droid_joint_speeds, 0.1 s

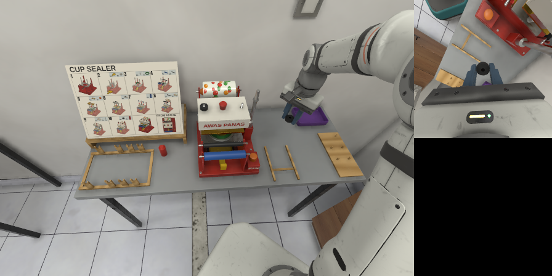R joints -26 22 102 0 55 -144, 523 227 240, 1 1 -100, 17 99 1, 28. Torso joints 463. Base. Head 36 53. Camera -17 194 736, 48 35 -80, 59 -81 0

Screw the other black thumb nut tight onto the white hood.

[-0.34, -0.04, -0.19, -0.02, 0.23, -0.39, 0.84, 0.000, 0.000, 0.000, 0.00, 0.00, 0.00]
